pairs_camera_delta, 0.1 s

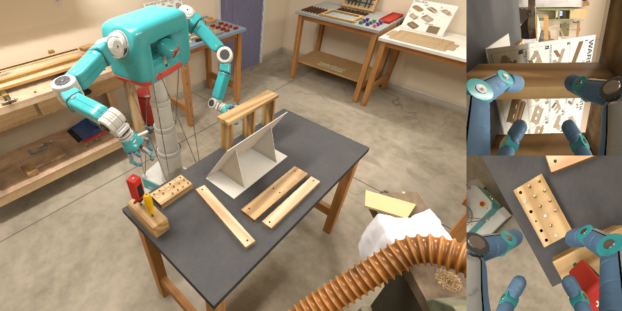R -351 4 1171, 31 59 75, -43 79 -44, 58, tips 0 -36 123, 35 0 123, 0 35 123, -36 0 123. L 37 -219 1683, 69 46 -56, 50 -86 -8, 56, tips 0 34 123, 34 0 123, 0 -35 123, -35 0 123. Base. Camera 1033, 1 -76 -65

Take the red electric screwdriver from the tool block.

R: position x=-21 y=+38 z=-36 rotation rx=-6.5 ry=-5.9 rz=+10.8 grip=+1 index index_x=+0 index_y=+0 index_z=+0 middle middle_x=+0 middle_y=+0 middle_z=+0 ring ring_x=+0 ring_y=+0 ring_z=+0 | L: position x=+1 y=+7 z=+5 rotation rx=+0.1 ry=+0.0 rz=+0.1 grip=-1 thumb thumb_x=+0 thumb_y=+0 thumb_z=+0 index index_x=+0 index_y=+0 index_z=+0 middle middle_x=+0 middle_y=+0 middle_z=+0 ring ring_x=+0 ring_y=+0 ring_z=+0 | base forward=+0 left=+0 turn_left=+0.0
